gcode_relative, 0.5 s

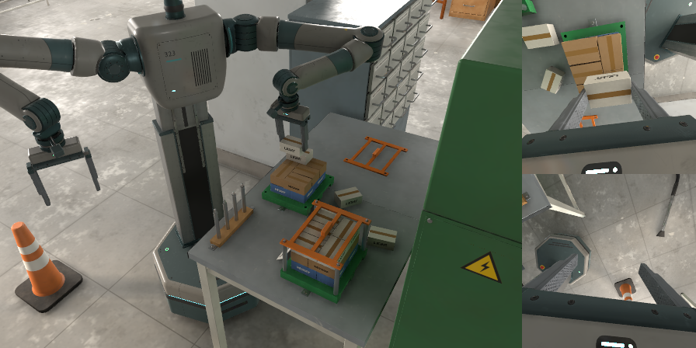R 382 -466 282, 0 0 -100, 0 -100 0, 128. L 363 275 200, -8 14 -99, -86 -51 -1, 83. Base. Camera 1507 -358 1070, -73 32 -61, 43 90 -4

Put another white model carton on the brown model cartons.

T1 G91 G1 X-0.3 Y0.0 Z0.1
T2 G91 G1 X1.0 Y-3.5 Z-10.0 A0.0 B0.0 C0.0 S74.9
